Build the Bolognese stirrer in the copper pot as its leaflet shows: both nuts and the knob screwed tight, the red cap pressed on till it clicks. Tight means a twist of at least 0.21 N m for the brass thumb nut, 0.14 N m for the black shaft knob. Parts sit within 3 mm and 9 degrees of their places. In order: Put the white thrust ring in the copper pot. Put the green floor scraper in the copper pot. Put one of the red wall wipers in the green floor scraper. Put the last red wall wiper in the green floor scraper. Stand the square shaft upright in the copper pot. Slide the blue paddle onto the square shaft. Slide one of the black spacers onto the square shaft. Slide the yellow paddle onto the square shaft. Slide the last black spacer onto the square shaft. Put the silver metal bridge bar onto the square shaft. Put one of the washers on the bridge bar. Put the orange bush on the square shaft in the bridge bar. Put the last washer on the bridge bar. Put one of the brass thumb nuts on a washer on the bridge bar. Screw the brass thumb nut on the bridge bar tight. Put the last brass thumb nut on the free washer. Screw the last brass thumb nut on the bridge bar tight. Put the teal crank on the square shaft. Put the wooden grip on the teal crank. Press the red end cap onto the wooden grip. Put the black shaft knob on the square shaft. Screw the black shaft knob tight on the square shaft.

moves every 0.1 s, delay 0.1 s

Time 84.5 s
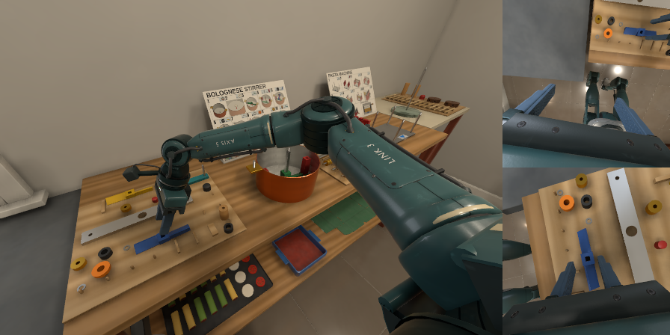C536 R439607327464591478449500586042e532539330 L415547262500600499592500540110e370519209 E476536

R499502499
hold
hold
R500506501
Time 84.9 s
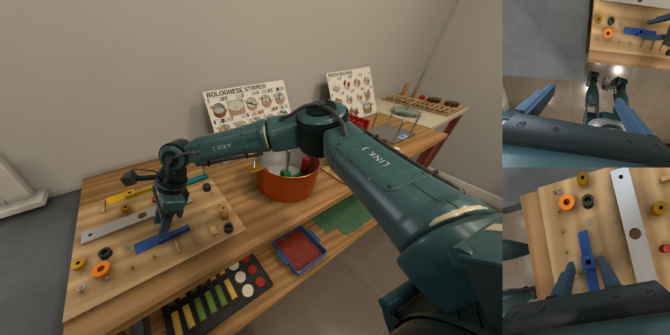C536 R438609326464591478448500586042e531540330 L415547262500600499592500540110e370519209 E476536

R500512501
R500517500
R500518500
R500515500
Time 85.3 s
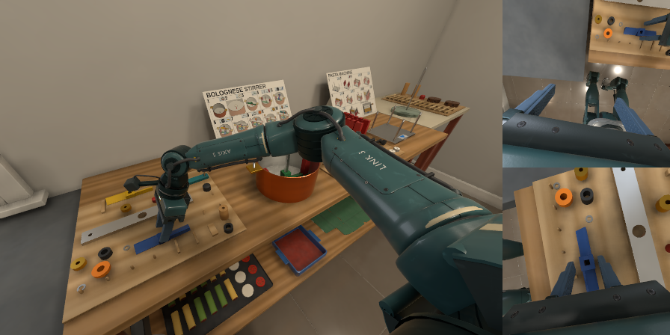C536 R438614326464591478448500586042e530542330 L415547262500600499592500540110e370519209 E476536

R500511500
R500506501
hold
R500500500
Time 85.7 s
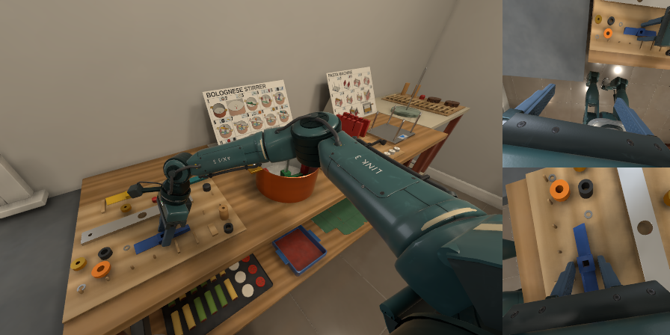C536 R438618327464591478449500586042e530545330 L415547262500600499592500540110e370519209 E476536

R500500500500500500475
hold
R500500500
Re499496500
